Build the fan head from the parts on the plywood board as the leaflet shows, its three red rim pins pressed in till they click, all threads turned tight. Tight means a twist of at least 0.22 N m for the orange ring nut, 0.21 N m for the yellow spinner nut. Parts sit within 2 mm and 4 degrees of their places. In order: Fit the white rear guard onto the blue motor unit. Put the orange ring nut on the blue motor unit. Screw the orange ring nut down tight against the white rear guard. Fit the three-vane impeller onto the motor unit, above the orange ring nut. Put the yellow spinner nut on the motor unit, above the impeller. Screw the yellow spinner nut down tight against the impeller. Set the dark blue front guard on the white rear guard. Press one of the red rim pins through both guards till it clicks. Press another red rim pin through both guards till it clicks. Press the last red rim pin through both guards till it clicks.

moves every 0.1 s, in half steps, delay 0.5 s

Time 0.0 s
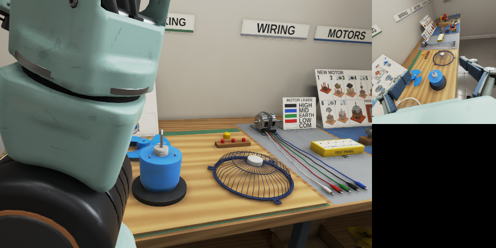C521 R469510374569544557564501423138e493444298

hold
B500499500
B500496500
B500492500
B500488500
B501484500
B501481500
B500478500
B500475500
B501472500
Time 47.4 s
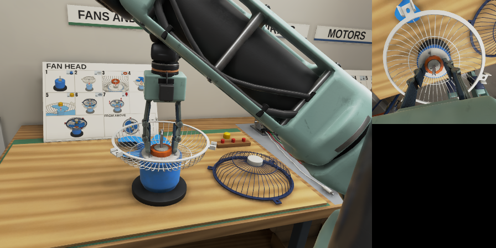C521 R489571405500600500598500518055e482483319

hold
R500502500500494500500
R500502500500468500500
R500500500500440500500
R502498501502418500500
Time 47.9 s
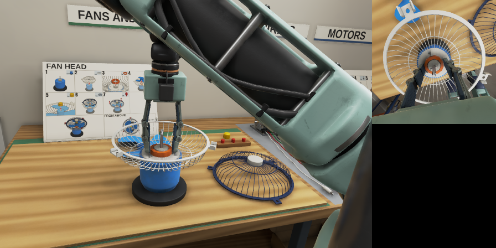C521 R489571405500600500598500518066e482483319

R500500500502406500500e524472505
R500500498500402500500
R500500500500396500500e527472510
R500498502500398500500
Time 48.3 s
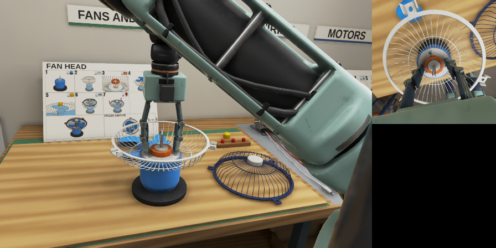C521 R489572405500600499594500534066e484481320

R500500500500400500500
R500500500500400502500
R500500498500400502500e530474511
R500498500500410500500
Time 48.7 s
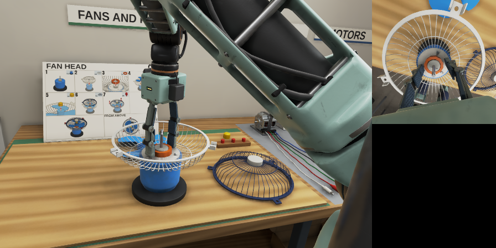C521 R489572405500600500548500588066e489474322

R500500500500428500500
R500500500500460500500
R500500500500486500500
hold
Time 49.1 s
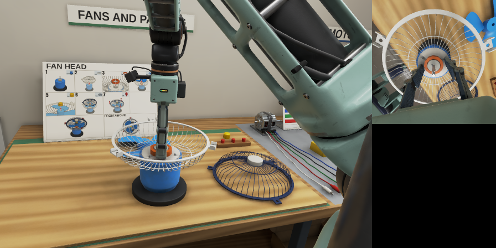C521 R489572405500600500474500597066e496468324

R500500500500502500460
R500500500500502500460
R500500500500500500460
R500500500500500500460
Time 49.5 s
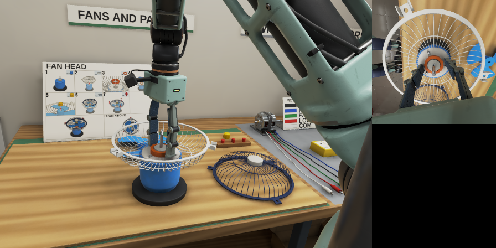C521 R489571405500600500435500576066e499466326

R500500500500500500490
R500500500500500500490
R500500500500500500490
hold
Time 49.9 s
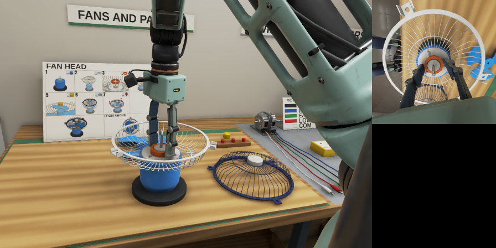C521 R489571405500600500435500576055e499466326

hold
hold
hold
R500500500500524500500
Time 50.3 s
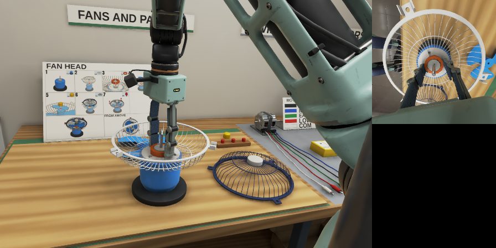C521 R489571405500600500435500576055e499466326

R500500500500548500500
R500500500500566500500e477518489
R500500500500574500500
R500500500500580500500
R500500500500578500500
R500500500500570500500e473524492
R500500502500556498500
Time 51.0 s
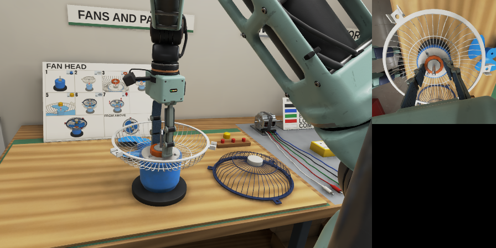C521 R489571405500600500462500592055e497468324

R500500502500536498500
R500500502500520500500
R500500502500512500500
R500500502500510500500
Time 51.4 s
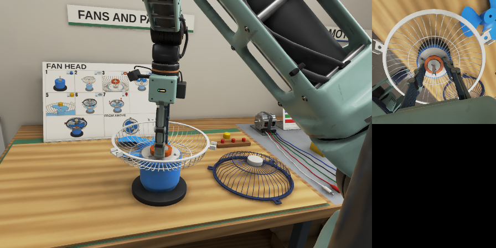C521 R489571405499600500518500598055e491472322

R500500502500512500500
R500500502500512500500
R500500502500510500500
R500500502500510500500
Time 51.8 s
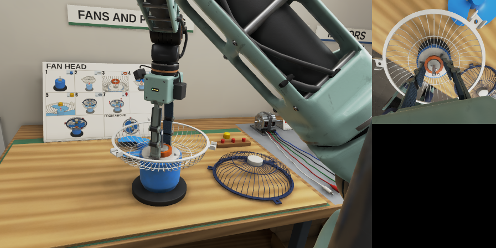C521 R489571405500600500537500593055e489474321

R500500502500510500500
R500500502500510500500
R500500502500510500500
R500500502500510500500
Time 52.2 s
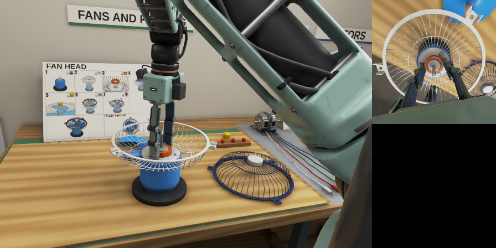C521 R489571405500600500546500589055e489475321

R500500502500512500500
R500500502500512500500
R500500502500510500500
R500500502500510500500
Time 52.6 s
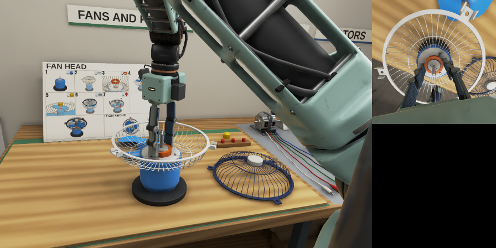C521 R489571405500600500553500585055e488475321

R500500502500510500500
R500500502500510500500
R500500502500512500500
R500500502500512500500
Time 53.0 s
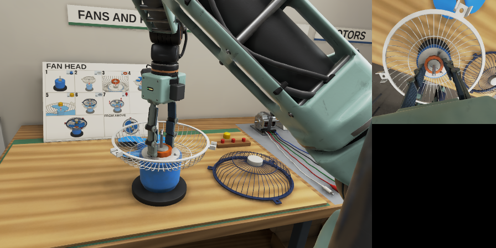C521 R489571405500600500560500580055e487476321

R500500502500510500500
R500500502500510502500
R500500500500498500500
hold
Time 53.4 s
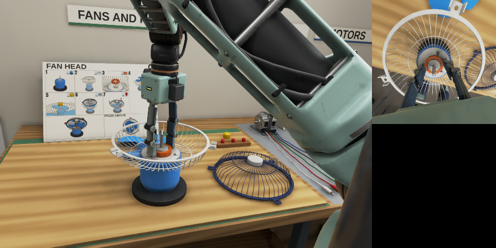C521 R489572405500600500567500574055e487477320

hold
hold
hold
R500500500500502500500
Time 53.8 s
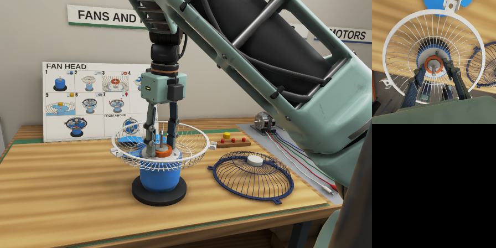C521 R489572405500600500570500571055e486477320

R500500500500506500500
R500500500500510500500
R500500500500512500500
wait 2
R500500500500504500511
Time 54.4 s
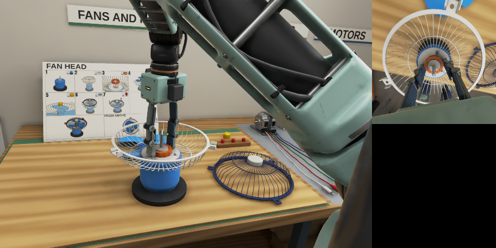C521 R489572405500600500570500571055e487477320

hold
hold
hold
hold
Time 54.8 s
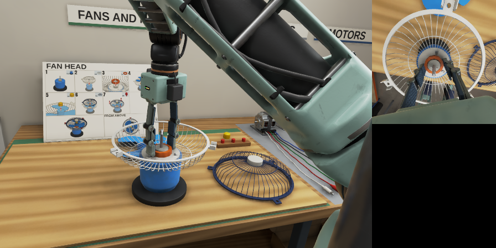C521 R489572405500600500573500568055e486477320

hold
R500478500
R500452500
R500432502500496500500
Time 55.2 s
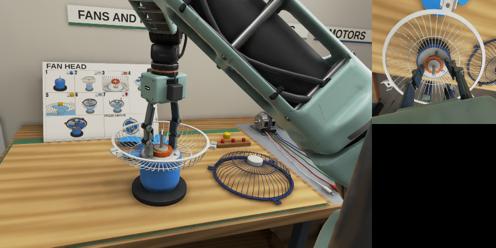C521 R489571405500600500574500567066e486477320

R499426506500490502503
R499434521503474503500e524476506
R496450534504452507500e526478522
R492476545506436509500
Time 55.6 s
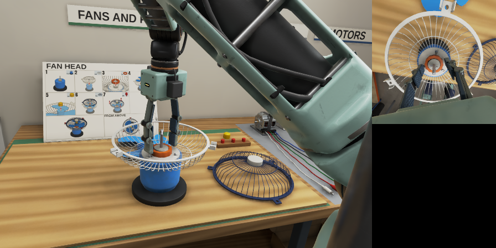C521 R489566405500600500574500567066e488475319

R494494551507428511500
R493502555509424510500
R493504555511422510500
R492506553515422511500e525500545
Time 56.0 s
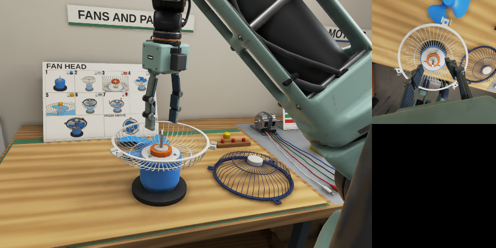C521 R489552409497600502558500581069e493470321

R492504553517424510500
R492504553517424510500
R493504555519424510500
R495506555521426509500
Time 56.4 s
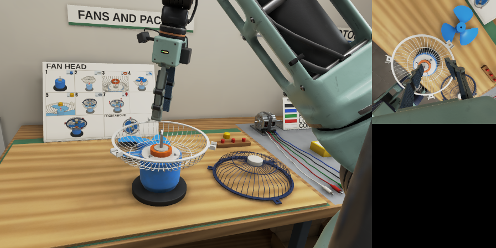C521 R487552421489599503505497600069e500467332

R492506553523426509500
R492506553524428506500e521516542
R494506551526428506500e521518542
R492508551529426507500e525518543
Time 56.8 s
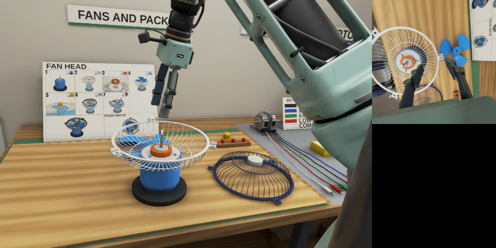C521 R486553433478597506450484585069e506468342

R496510550529428507500e527518543
R494516543531430507500e525518537
R494524536532430507500e525516533
R496534528534430506500e523514527
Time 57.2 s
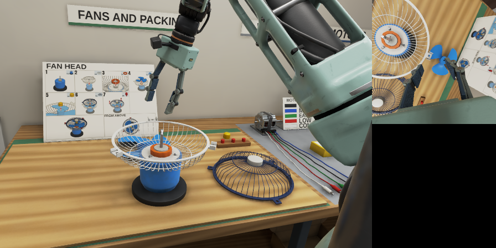C521 R484555445470595508414469541069e511472353

R497542523536430506500e522512523
R498550517538432505500e522512523
R497550515540432505500e524512523
R499550513542434504500e524514523
